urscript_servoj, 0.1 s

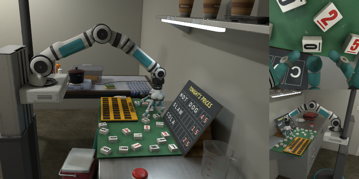R joints -4 55 73 0 52 -46, 712 46 64, -1 0 -100, 64 76 -1, 102, tips 0 -119 127, 111 -36 129, 21 30 147, 13 -17 93, -34 -11 147. Torso joints 806. Base. Camera 365 -1251 653, 15 93 -32, 99 -14 5
servoj([-0.0695, 0.9544, 1.2794, 0.0029, 0.9144, -0.8025])
rq_move(91)
set_thumb([0.000, -0.119, 0.127])
set_index([0.111, -0.036, 0.129])
set_middle([0.021, 0.030, 0.147])
set_ring([0.013, -0.017, 0.093])
set_little([-0.034, -0.011, 0.147])
set_torso([0.806])
set_base([0.000, 0.000, 0.0000])

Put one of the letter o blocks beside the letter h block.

servoj([-0.0656, 0.9550, 1.2834, 0.0005, 0.8982, -0.7926])
set_thumb([0.000, -0.118, 0.127])
set_index([0.112, -0.036, 0.130])
set_ring([0.013, -0.016, 0.093])
set_little([-0.035, -0.011, 0.147])
set_base([0.000, 0.000, -0.0001])
